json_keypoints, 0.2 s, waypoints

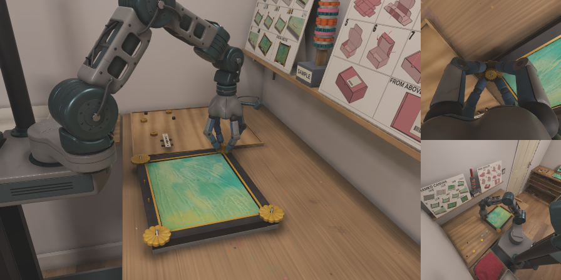R 522 54 58, 0 0 -100, -97 -24 0, 36, tips 0 -27 157, 27 0 157, 0 28 158, -27 0 157. Base. Camera 256 -844 520, 21 87 -44, 97 -23 1
{"arm": {"points": [522.3, 54.6, 178.3, 549.2, 60.9, 58.2, 494.6, 47.5, 58.4], "thumb": [0.0, -27.4, 157.2], "index": [27.1, 0.0, 157.4], "middle": [0.0, 27.8, 157.8], "ring": [-27.3, 0.0, 157.2]}, "base": [0.0, 0.0, 0.000]}

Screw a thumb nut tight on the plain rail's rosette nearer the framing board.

{"arm": {"points": [522.1, 54.9, 178.7, 544.5, 60.1, 58.6, 498.9, 48.9, 58.8], "thumb": [0.0, -23.4, 157.2], "index": [22.1, 0.0, 157.4], "middle": [0.0, 21.8, 157.7], "ring": [-23.3, 0.0, 157.2]}, "base": [-0.1, 0.0, 0.000]}
